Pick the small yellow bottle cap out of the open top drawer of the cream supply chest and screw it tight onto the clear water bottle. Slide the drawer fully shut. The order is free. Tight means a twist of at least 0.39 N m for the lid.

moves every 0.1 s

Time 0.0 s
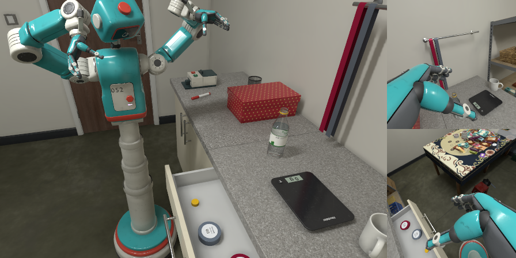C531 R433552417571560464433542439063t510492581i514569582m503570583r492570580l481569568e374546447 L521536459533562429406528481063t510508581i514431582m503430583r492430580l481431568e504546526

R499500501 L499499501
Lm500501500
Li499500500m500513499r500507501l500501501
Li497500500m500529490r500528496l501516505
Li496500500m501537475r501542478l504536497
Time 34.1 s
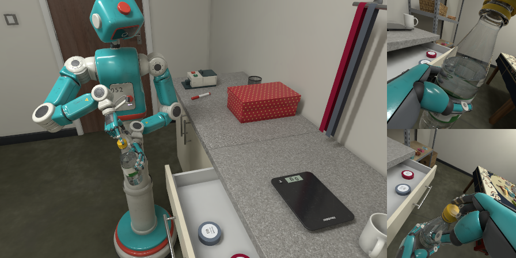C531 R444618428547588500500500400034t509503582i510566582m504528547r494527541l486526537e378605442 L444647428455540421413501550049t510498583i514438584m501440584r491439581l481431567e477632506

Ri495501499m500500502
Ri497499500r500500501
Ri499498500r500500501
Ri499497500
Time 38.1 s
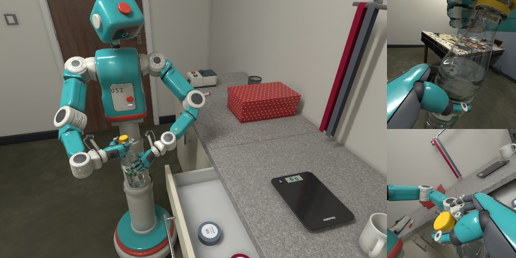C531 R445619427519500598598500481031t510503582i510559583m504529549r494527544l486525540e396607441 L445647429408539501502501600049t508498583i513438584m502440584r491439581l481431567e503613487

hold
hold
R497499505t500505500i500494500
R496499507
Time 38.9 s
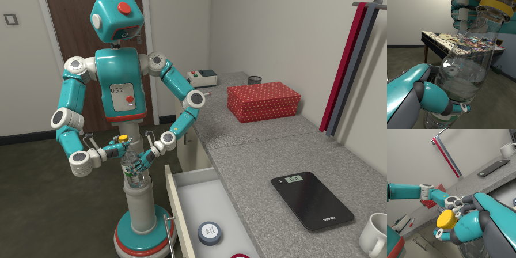C531 R443619429519500598598500481023t509507582i510551583m504529549r494527544l486525540e392609442 L445648429408540501502501600049t507498582i514439584m503440584r491439581l481431567e503612487

Ri500496500
Ri500496500 Lt508463492
Ri500496500
Ri500496500
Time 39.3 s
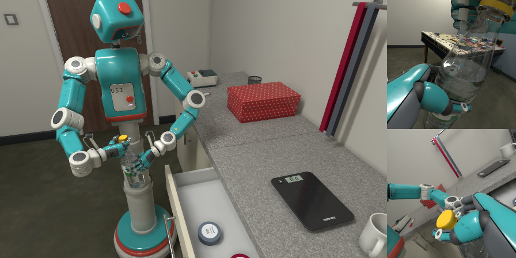C531 R443619429519500598598500481022t510505582i510546583m504529548r494527544l486525540e392609442 L445648429408540501502501600049t508498583i514439584m503440584r491439581l481431567e503613487

Ri500496500
Ri500495500
Rt500515498i501487496r500500499l500501499
Rt502530492i505476487m500500498r500500498l500500498
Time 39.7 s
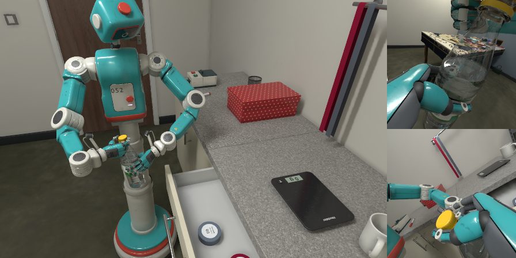C531 R443619429519500598598500481020t510506582i510543583m504529548r494527544l486525539e392609442 L445648429408540501502501600049t509498583i514439584m503440584r491439581l481431567e503613487

Rt504540484i507469477
Ri507470479m500500498r500500498l500500498
Rt504540483i507470479m500500498r500500498
Rl501500498
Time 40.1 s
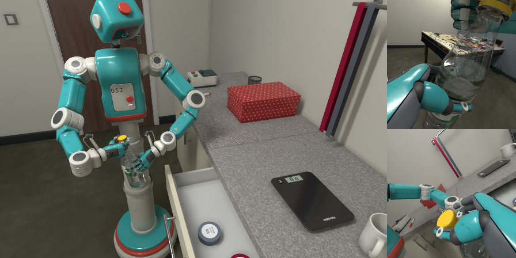C531 R443619429519500598598500481017t511509582i511541582m504530544r494527541l486526537e392609442 L445648429408540501502501600049t510498583i514439584m503440584r491439581l481431567e503612487

Rt504538483m500500499r500500498
R499499503500501500500 L499498501500499500500
R498499503500508500500 L498498503501492502500
R498499502500515500500t503536484m500499499r499500498l500500499 L497498505501485504500
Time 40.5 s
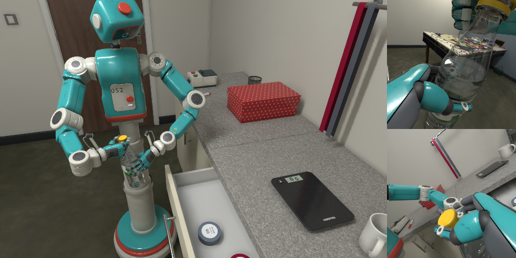C531 R444619429524500597597500476016t511510582i511541582m504531543r494527540l487525536e389610443 L445648429408539497497501600049t510498583i514439584m502440584r491439581l481431567e503613489

R497499503500518500500 L496499505501482503500
R497499503500519500500 L496499504501482502500
R497499502500519500500i507468478r500501499l500501499e476506512 L498499503501482501500
R498499501500518500500 L499499503500481501500e486515517
